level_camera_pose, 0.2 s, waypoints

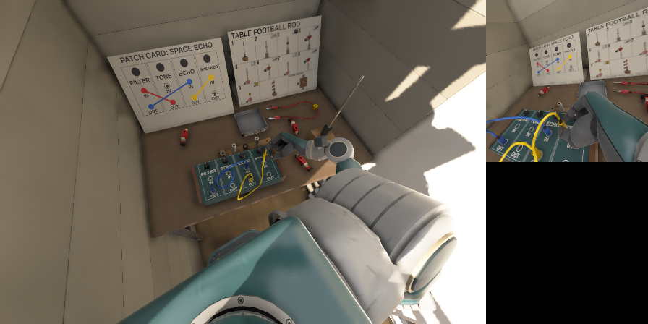R 84 538 305, -78 58 -24, -31 -2 95, 2, tips 17 34 124, 17 57 126, 6 45 62, -10 43 56, -22 42 51. Head -30 63. Camera 1397, 0 89 45, 100 0 0
R521634326422558476469498595002t500500500i500500500m500500500r500500500l500500500 E500500

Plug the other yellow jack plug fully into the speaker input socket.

R522637327422559477469496595000t503517494i502484494
